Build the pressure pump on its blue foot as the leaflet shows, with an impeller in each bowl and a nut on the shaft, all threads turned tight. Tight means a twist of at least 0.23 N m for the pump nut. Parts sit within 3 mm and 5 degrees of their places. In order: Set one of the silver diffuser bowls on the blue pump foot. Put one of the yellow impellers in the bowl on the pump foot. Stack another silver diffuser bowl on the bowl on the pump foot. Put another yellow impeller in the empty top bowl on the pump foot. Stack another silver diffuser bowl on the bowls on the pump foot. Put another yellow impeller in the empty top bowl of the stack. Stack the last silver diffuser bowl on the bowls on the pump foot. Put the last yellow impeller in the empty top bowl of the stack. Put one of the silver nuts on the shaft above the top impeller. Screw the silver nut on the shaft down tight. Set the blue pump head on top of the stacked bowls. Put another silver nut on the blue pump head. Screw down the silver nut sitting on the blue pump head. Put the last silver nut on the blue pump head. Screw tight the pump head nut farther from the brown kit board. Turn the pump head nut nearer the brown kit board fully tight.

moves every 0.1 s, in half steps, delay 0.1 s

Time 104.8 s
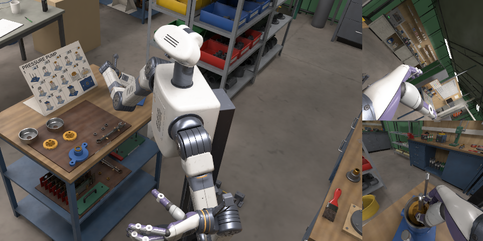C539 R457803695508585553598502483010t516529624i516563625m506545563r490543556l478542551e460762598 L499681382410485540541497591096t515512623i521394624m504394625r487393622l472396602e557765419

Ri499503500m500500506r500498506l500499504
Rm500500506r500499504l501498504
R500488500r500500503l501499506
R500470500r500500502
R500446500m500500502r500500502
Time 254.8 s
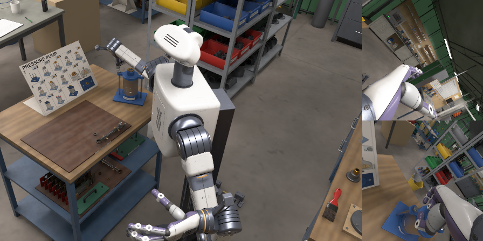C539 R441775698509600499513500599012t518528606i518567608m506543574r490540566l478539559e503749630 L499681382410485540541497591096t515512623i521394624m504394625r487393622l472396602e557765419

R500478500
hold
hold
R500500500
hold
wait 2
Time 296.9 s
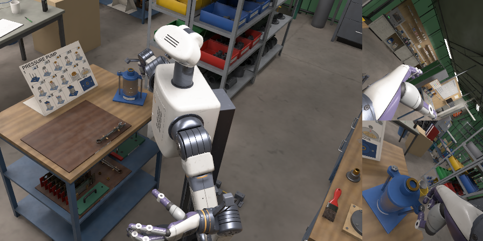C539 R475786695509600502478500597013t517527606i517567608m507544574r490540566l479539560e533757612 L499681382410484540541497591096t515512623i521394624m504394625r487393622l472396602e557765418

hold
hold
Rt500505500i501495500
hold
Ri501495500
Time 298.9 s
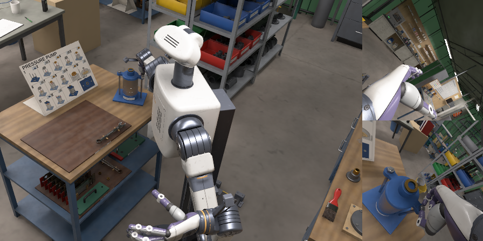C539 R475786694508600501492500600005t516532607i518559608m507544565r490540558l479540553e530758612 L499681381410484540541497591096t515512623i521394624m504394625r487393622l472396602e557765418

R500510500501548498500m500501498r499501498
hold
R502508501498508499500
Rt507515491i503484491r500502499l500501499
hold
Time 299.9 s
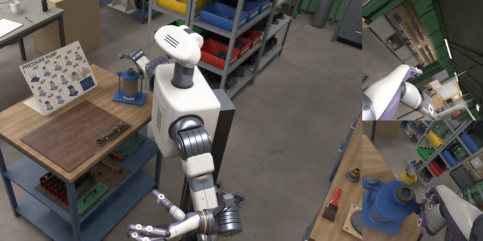C539 R475786694508600499525499597005t514532607i521559608m507545563r490543556l478542551e520762613 L499681381410484540541497591096t515512623i521394624m504394625r487393622l472396602e557765418

R499510502498504499500t508515490
hold
hold
R499510502498512499500
R499510502498520499500
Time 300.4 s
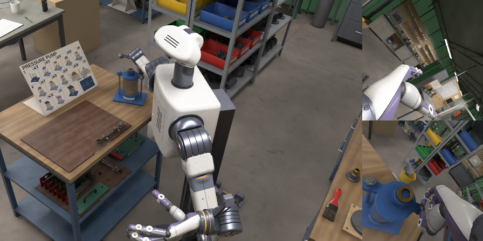C539 R475786694508600498527499596005t514532607i521560608m507545563r490543556l478542551e519762613 L499681381410484540541497591096t515512623i521394624m504394625r487393622l472396602e557765418

hold
R499510502500508500500t509516489
hold
hold
Rt510516489
R501508503498500499500t506509495i500491496
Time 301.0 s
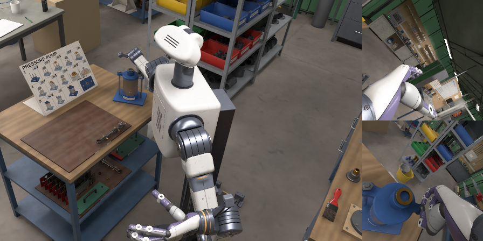C539 R475786694508600498535499594005t513532607i521560608m507545563r490543556l478542551e517762613 L499681381410484540541497591096t515512623i521394624m504394625r487393622l472396602e557765418

R501506503498494499500t499500500i500499500
R499504502498490499500t500497500i500502500
R499502502498488499500t499495500i500505500e516494501
R499500502500488500500t501494500i499508500m500499503r500499502l500499501
R502500501500492500500t503495500i498506500m500499507r500497503l501498505
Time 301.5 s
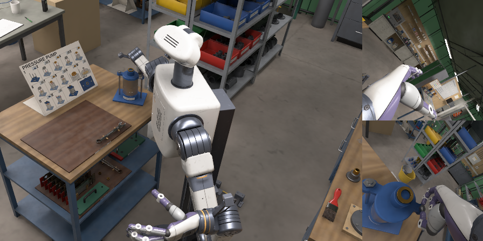C539 R475786694508600498528500596008t512530607i521561608m507545563r490543556l478542551e519762613 L499681382410485540541497591096t515512623i521394624m504394625r487393622l472396602e557765418

R501500498500496500500t504499500i497503500m500498507r500498506l500499504
Rm500499507r500499504l501498504
Rt502502499m500500505r500500503l500499504
Ri499500500r500500502l501499504
Rr500500502
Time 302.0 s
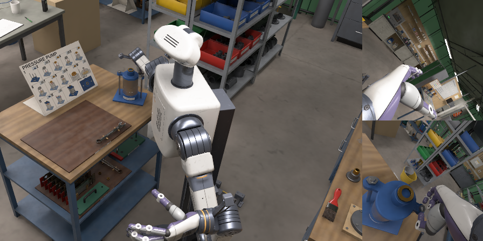C539 R475786694509600498524500597014t516526607i518567608m507543572r490540561l478539556e521761613 L499681382410485540541497591096t515512623i521394624m504394625r487393622l472396602e557765418

R502496501r500500502
R502480501500496500500r500500502l500500501
R498460499500490500500r500500502l500500501
R491438501500474500500r500500502
R480428502500458500500
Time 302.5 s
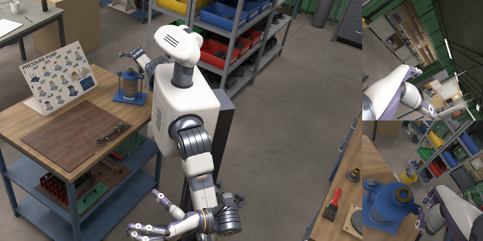C539 R475782694509600498521500598013t517527606i517567608m507544574r490540565l479539559e521760614 L499681382410485540541497591096t515512623i521394624m504394625r487393622l472396602e557765418

R451448507500448500500
R421476510500446500500e491474535
R401494513500444500500
R398500515500446500500
R399504513499448502500
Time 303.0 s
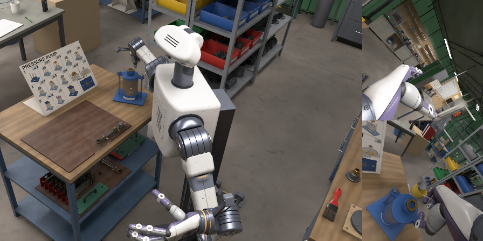C539 R461771696509600502478500598013t517527606i517567608m507544574r490540566l479539560e521754622 L499681382410484540541497591096t515512623i521394624m504394625r487393622l472396602e557765418

R408510512499454502500
R436530508499468502500
R465550503499482502500
R487558500
R497550501
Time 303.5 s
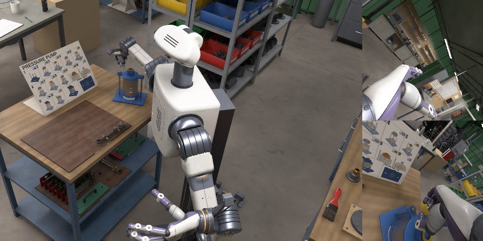C539 R441777699508600504447500585013t517527606i517567608m507544574r490540566l479539560e513751627 L499681382410485540541497591096t515512623i521394624m504394625r487393622l472396602e557765418

R500538500
R503528499500500500500
R500516500
R500506500
hold
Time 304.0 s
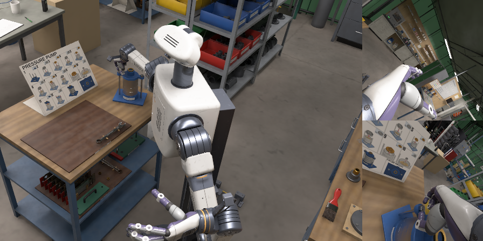C539 R441786699507600504446500584013t517527606i517567608m507544574r490540566l479539560e513753625 L499681382410485540541497591096t515512623i521394624m504394625r487393622l472396602e557765418

hold
R500498500500466500500
R498498499502436501500
R500498500502446501500
hold
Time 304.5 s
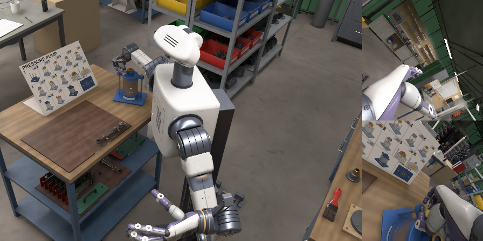C539 R441786699506600507426500567013t517527606i517567608m507544574r490540566l479539560e517751626 L499681382410485540541497591096t515512623i521394624m504394625r487393622l472396602e557765418

hold
hold
R500500500
hold
hold
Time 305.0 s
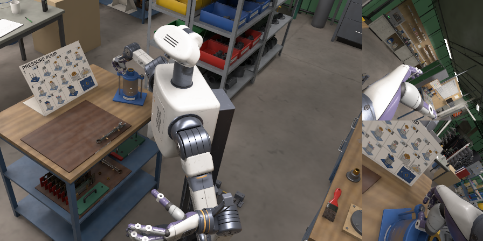C539 R441785699505600507423500564013t517527606i517567608m507544574r490540566l479539560e518750627 L498681382410485540541497591096t515512623i521394624m504394625r487393622l472396602e557765418

hold
hold
R500502500
hold
hold
Rt501505500i501495500
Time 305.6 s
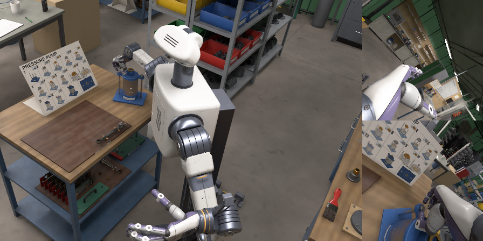C539 R441786699505600507423500564013t517527606i517567608m507544574r490540566l479539560e518750627 L499681382410485540541497591096t515512623i521394624m504394625r487393622l472396602e557765418

hold
Ri500495500
Rt500498500i500495500
Rt500497500i500497500
Rt500504498i501494497m500500499r500500499l500500499
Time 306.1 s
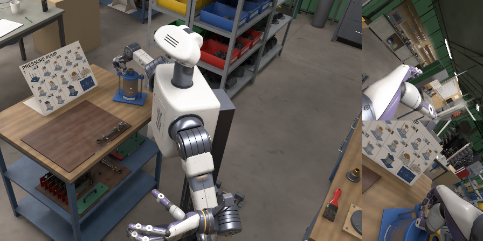C539 R441786699505600507423499564008t517530606i518561608m507544574r490540566l479539560e518750627 L499681382410485540541497591096t515512623i521394624m504394625r487393622l472396602e557765418

R500500500t501512495i502489493m500500497r500500497l501500497
Rt501510496i502491495
Rt501510496i502491496m500500497r500500497
Ri502490495m500500497r500500497l501501497
R500500500m500500497
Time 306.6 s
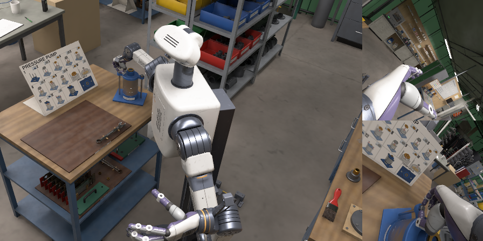C539 R441786699505600507423500564006t518531607i518560608m507544570r490540562l479539557e518750627 L499681382410485540541497591096t515512623i521394624m504394625r487393622l472396602e557765418

Rm500500497r500500497
Rm500500497r500500497l500500498
hold
Rm500500497r500501497l500500498
hold
hold
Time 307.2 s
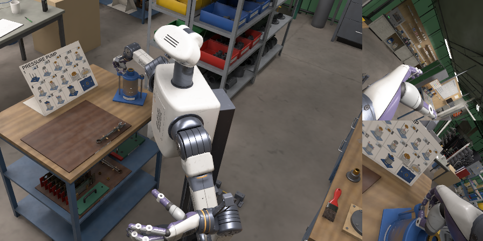C539 R441785699505600507423500564006t517531607i518560608m507544565r491541558l479540553e518750627 L499681382410485540541497591096t515512623i521394624m504394625r487393622l472396602e557765418

R497502501m500501498r499501499l500501499
hold
Rt501510494i502489494r499501499
Rt501511494i502488494r500502499l500501499
Rt502513493i503487492
R497504501500512500500t502515492i503484491
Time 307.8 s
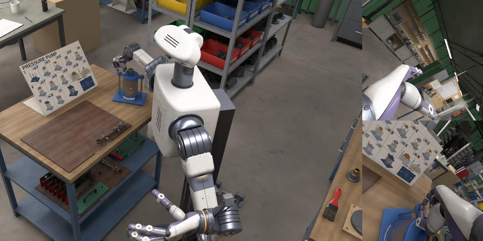C539 R441785699505600507423500564006t517531607i518560608m507545563r490543556l478541551e518750627 L499681382410484540541497591096t515512623i521394624m504394625r487393622l472396602e557765418

R498508499500534500500t502517490i503483489
R498510499500552500500
R500510500500558500500i501483490
R497508501500548500500t505516491
R497508501500526500500
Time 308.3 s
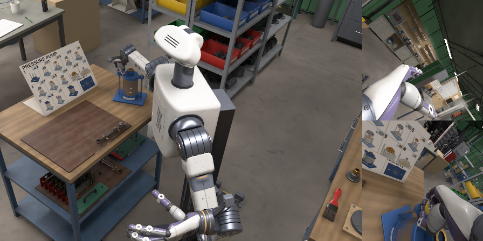C539 R441786699507600505449499586005t514532606i519560608m507545563r490543556l478542551e514754625 L499681381410484540541497591096t515512623i521394624m504394625r487393622l472396602e557765418

hold
hold
hold
R499508502498524499500e487502500
R499508502498542499500
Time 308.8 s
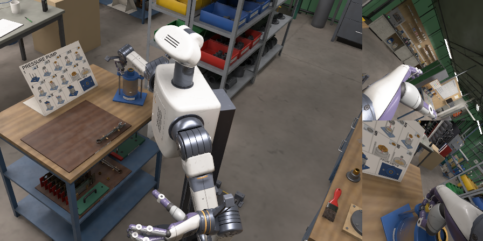C539 R441786699507600505456499590005t515532606i518560608m507545563r490543556l478542551e512755624 L499681381410484540541497591096t515512623i521394624m504394625r487393622l472396602e557765418

R499508502500534500500
R497508501500516500500t506516490i503484490
hold
hold
hold
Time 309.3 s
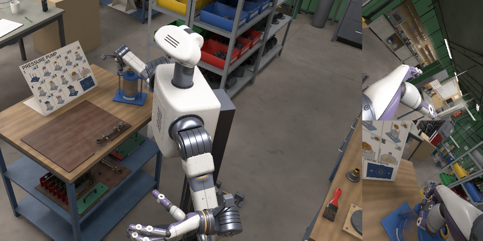C539 R442786699508600503475499597005t516533606i520560608m507545563r490543556l478542551e508756624 L499681381410484540541497591096t515512623i521394624m504394625r487393622l472396602e557765418

R496508501498524499500
R496508501498544499500
R496508501500536500500
hold
hold
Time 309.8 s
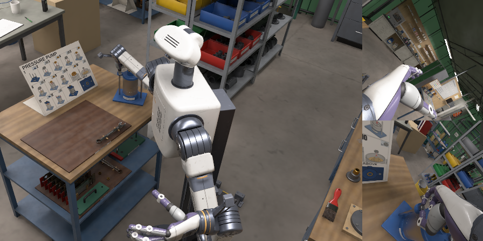C539 R442786698508600501495499600004t515533606i521560608m507545563r490543556l478542551e503757623 L499681381410484540541497591096t515512623i521394624m504394625r487393622l472396602e557765418

Rt507516491i501483490
hold
R495508503498504499500
R497508503498516499500
R497508503500528500500i503484490
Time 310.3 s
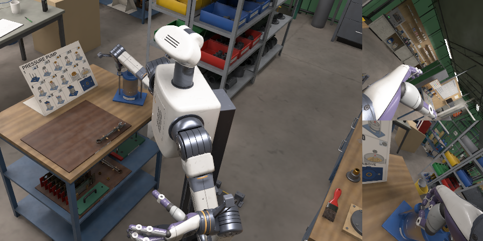C539 R442786698508600501498500600005t517533606i518560608m507545563r490543556l478542551e502757623 L499681381410484540541497591096t515512623i521394624m504394625r487393622l472396602e557765418

R497508503500524500500
hold
hold
Ri501483489
hold
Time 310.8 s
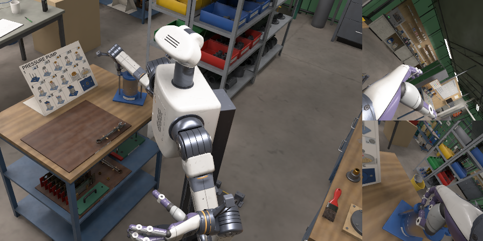C539 R442786698508600500510499599005t518533606i521560608m507545563r490543556l478542551e499757623 L499681381410484540541497591096t515512623i521394624m504394625r487393622l472396602e557765418

R492506504498496499500t503508496i500491495
R494504504500492500500t501500500i502499500
R496500505500486500500t500498500i503502500
R494500504500484500500t500496500i502504500
R495500503500488500500t499494500i500507500m500499503r500499502l500499501
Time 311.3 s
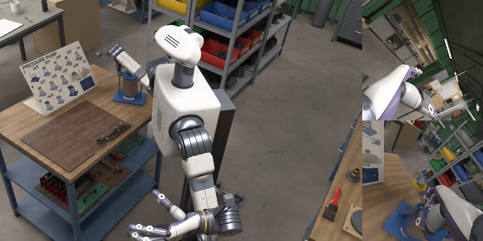C539 R442786698508600500503500600007t518531607i521561609m507545563r490543556l478542551e500757623 L499681381410484540541497591096t515512623i521394624m504394625r487393622l472396602e557765418

R499500502500492500500t499494500i498506499m500499506r500496504l501498505
Rt500497500i498503499m500500507r500499505l500499504
R503500499500498500500t500501500i498500499m500500506r500499503l501498504
Ri498499500m499500506r500501505l500499504
Rl501499504
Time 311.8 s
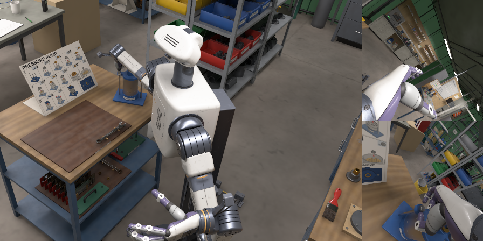C539 R441786699508600501498500600014t517526606i519567608m507544570r490541560l478539555e501757623 L499681382410484540541497591096t515512623i521394624m504394625r487393622l472396602e557765418

hold
R498500499500496500500m500500501r500500502
R498500499500476500500l500500501
R498500499499452497500
R500500500499430497500r500499501e559484511
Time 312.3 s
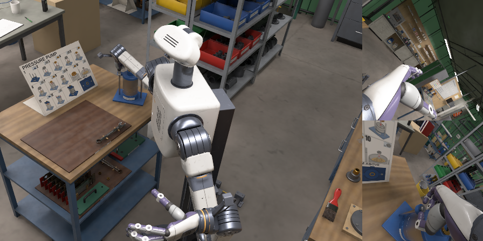C539 R441786699509600501487500599013t517528606i517567608m506543574r490541565l479539559e503757623 L498681382410485540541497591096t515512623i521394624m504394625r487393622l472396602e557765418

R500500500500416500500
R500500500499408502500
R500500500499408502500
R499498502499418502500
R497500501499434502500
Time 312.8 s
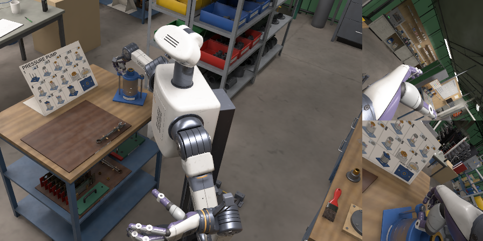C539 R441786699507600507423501564013t517528606i517567608m506543574r490540566l479539559e517750627 L499681382410484540541497591096t515512623i521394624m504394625r487393622l472396602e557765418

R497500501499462502500
hold
hold
hold
hold
R502500501t501505500i501495500
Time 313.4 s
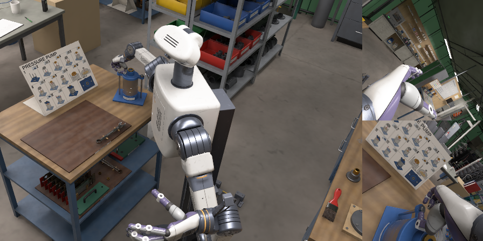C539 R440786699504600508411500545013t517528606i517567608m506543574r490540566l479539559e519746630 L499681382410485540541497591096t515512623i521394624m504394625r487393622l472396602e557765418

R503500499
R503500499t500504500i500495500
Rt500498500i500495500
Ri500499500
Rt500504497i501494496m500500499r500500499l500500499
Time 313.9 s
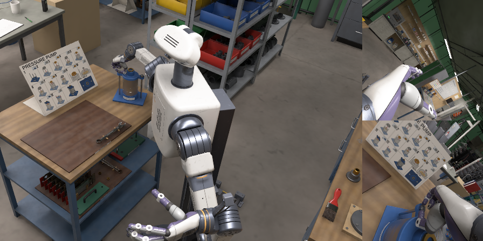C539 R441786699504600508411500545007t517530607i518562608m506543574r490540566l479539559e519747630 L499681382410485540541497591096t515512623i521394624m504394625r487393622l472396602e557765418

Rt501513494i502488493m500500497r500500497l501500497
Rt502517492i503484491
Rm500500497r500500497
Rt502517491i503483490m500500497r500500497l501501497
Rt502517491m500500497
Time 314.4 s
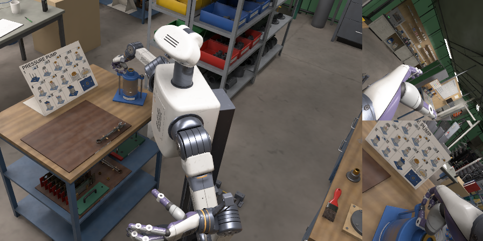C539 R441786699504600508411500545005t517532606i521560608m506543570r490540562l479539557e519747630 L499681382410485540541497591096t515512623i521394624m504394625r487393622l472396602e557765418

R501502498500506500500t503517491m500500497r500500497
R500506500500520500500m500500497r500500497l500500498
R502508501500534500500
R502508501500546500500m500500497r500501498l500500498
R502508501498550499500
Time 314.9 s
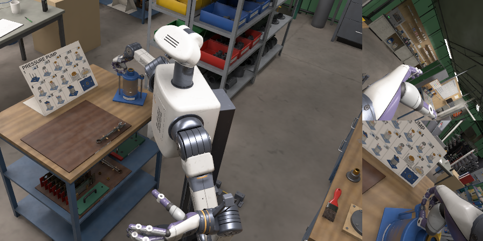C539 R441786699505600507419500559004t515533606i521560607m506543566r491540558l479540553e519748628 L499681381410484540541497591096t515512623i521394624m504394625r487393622l472396602e557765418

R502508501498554499500
R502508501500552500500t507516490m500501498r499501499l500501499
R502508501501544498500
R502508501499530497500
R502508501498516499500m500501500r500501499l500501499
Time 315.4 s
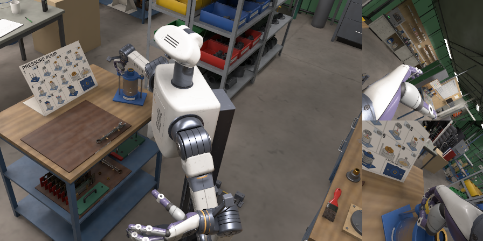C539 R441786699508600505450500587004t515533606i521560608m506544563r490541557l479541552e514753625 L499681381410484540541497591096t515512623i521394624m504394625r487393622l472396602e557765418

hold
hold
R502508501501518498500
R501508503501534498500
R501508503498528499500
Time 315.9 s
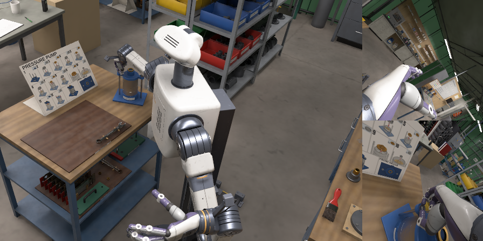C539 R441786699508600504460499592005t516533606i521560608m506545563r490542556l478541551e512754625 L499681381410484540541497591096t515512623i521394624m504394625r487393622l472396602e557765418

R501508503498514499500
Rt507516490i501483490r500501499
hold
hold
R501508503500516500500i503484490
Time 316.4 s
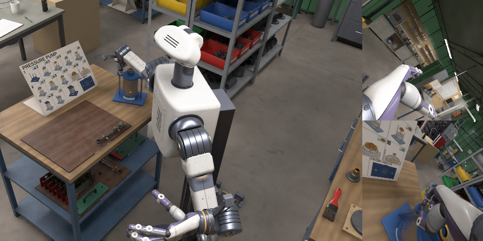C539 R441786699508600503469500595005t517533606i518560608m506545563r490543556l478542551e509755624 L499681381410484540541497591096t515512623i521394624m504394625r487393622l472396602e557765418

R501508503500534500500
R499508502498544499500
R497508501498542499500
R497508501500528500500
hold
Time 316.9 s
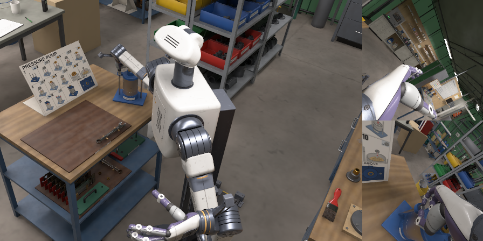C539 R442786698508600500496500600005t519533606i520560608m506545563r490543556l478542551e503756623 L499681381410484540541497591096t515512623i521394624m504394625r487393622l472396602e557765418

hold
R495506503499494497500t503513494i501486492
R492504504499488497500t501504498i500495498
R492502504498486499500t500499500i500501500
R492500504500486500500t500497500i499503500
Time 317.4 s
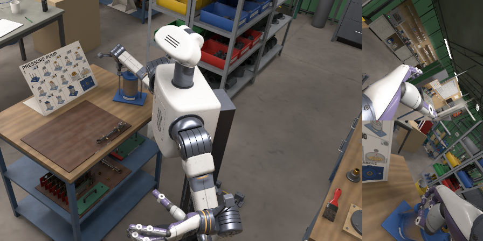C539 R442786698509600501493500600005t519533606i521560608m506545563r490543556l478542551e502756623 L499681381410484540541497591096t515512623i521394624m504394625r487393622l472396602e557765418

R495500503500488500500t500495500i499506500
R497500501500492500500t500494501i498507500m500499505r500498504l500499503
Rt499495500i498504500m500500506r500499503
R500500500t499499500i498502500m500500506r500498507l501498506
Rm500500506r500499504l500499503
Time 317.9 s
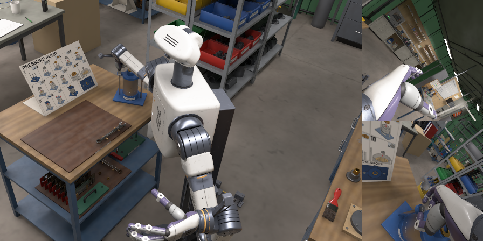C539 R441786699509600501486500599015t518525607i519567608m506545568r490542559l478540553e504756624 L499681382410485540541497591096t515512623i521394624m504394625r487393622l472396602e557765418

Ri499500500m500499505
Rm500499504r500500502l500499503
R500500500500496500500l501499503
R503500499499490502500r500500502
R503500499499488502500r500500502
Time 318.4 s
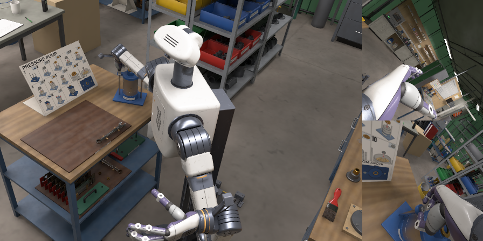C539 R441786699509600501484500599014t518527606i518567608m506544574r490541564l479538558e504756624 L499681382410485540541497591096t515512623i521394624m504394625r487393622l472396602e557765418

R503500499l500501501
Rr500500502
hold
hold
Rt500505500i500495500
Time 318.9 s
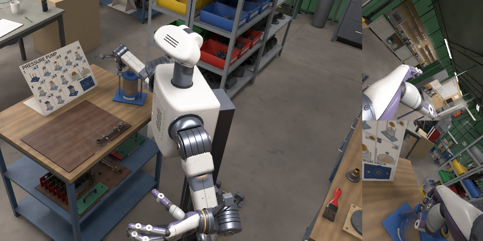C539 R441786699508600502480500598014t518527606i518567608m506544574r490541566l479539560e506756623 L499681382410485540541497591096t515512623i521394624m504394625r487393622l472396602e557765418

hold
Ri501495500
Ri501495500
Rt500497500i501495500
Ri500495500
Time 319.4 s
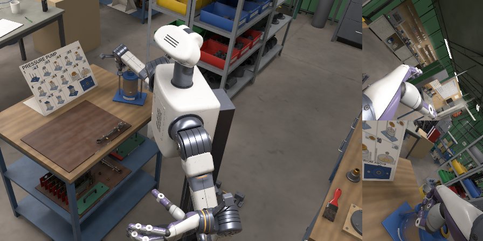C539 R441786699508600502480500598006t518531607i518561608m506544574r490541566l479539560e506756623 L499681382410485540541497591096t515512623i521394624m504394625r487393622l472396602e557765418

Rt500504497i500494496m500500499r500500499l500500499
Rt501513494i502489492m500500497r500500497l500500497
Rt502518491i504485489l501500497
Ri503485490m500500497r500500497
Rt502517491i504482489m500500497r500500497l501501498
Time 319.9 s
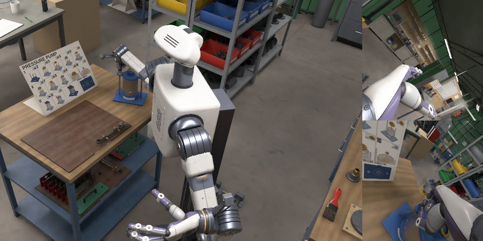C539 R441786699508600501480500598005t518532606i518560608m506544571r490540564l479539557e506756623 L499681382410485540541497591096t515512623i521394624m504394625r487393622l472396602e557765418

Rm500500497l500500498
Rm500500497r500500497l500500498
Rm500500497r500500497l500500498
hold
R500502500500504500500m500500497r499501497l500501498
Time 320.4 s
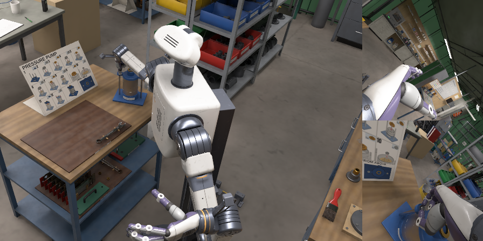C539 R441786699508600501480500598005t518532607i518560608m506544566r491540559l479540554e506756623 L499681382410485540541497591096t515512623i521394624m504394625r487393622l472396602e557765418

R500506500500522500500e485498501
R500510500500544500500
R500510500501556498500m500501498r500501498l500501498
R503510499501556498500
R502510501500538500500
